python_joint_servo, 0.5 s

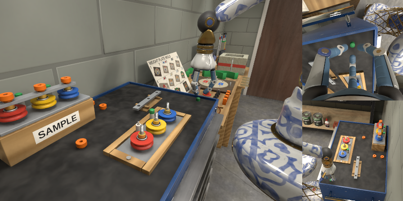R joints 84 33 81 125 -40 57 -118, 392 -105 48, 0 0 -100, -75 67 0, 28, tips 0 -22 147, 19 11 147, -19 11 147. Torso joints 574. Base. Camera 234 569 295, 45 -79 -41, -87 -50 1
arm.servo_j([1.460, 0.576, 1.414, 2.178, -0.695, 0.991, -2.058])
arm.gripper.move(0.028)
arm.move_thumb(0.000, -0.022, 0.147)
arm.move_index(0.019, 0.011, 0.147)
arm.move_middle(-0.019, 0.011, 0.147)
torso.move(0.574)
base.move(0.000, 0.000, 0.000)

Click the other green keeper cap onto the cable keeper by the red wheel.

arm.servo_j([1.396, 0.609, 1.333, 2.206, -0.765, 0.936, -2.042])
arm.move_thumb(0.000, -0.023, 0.146)
